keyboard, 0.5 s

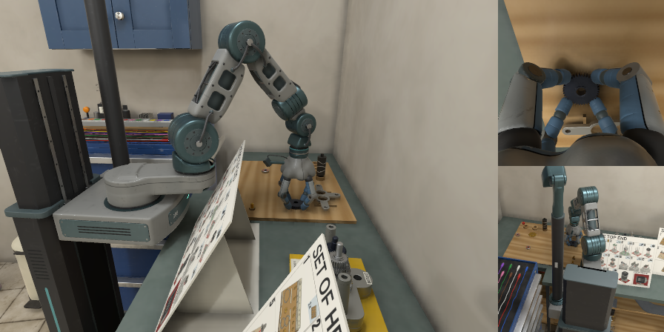R 153 462 881, 0 100 0, 78 0 62, 48, tips 0 -33 157, 33 0 157, 0 34 157, -33 0 157. Base. Camera 1292, 0 36 93, 100 0 0

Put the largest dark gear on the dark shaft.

> d4 r39 s50 x16 thumb 0 2 -1 index -3 0 -1 middle 0 -3 -1 ring 3 0 -1
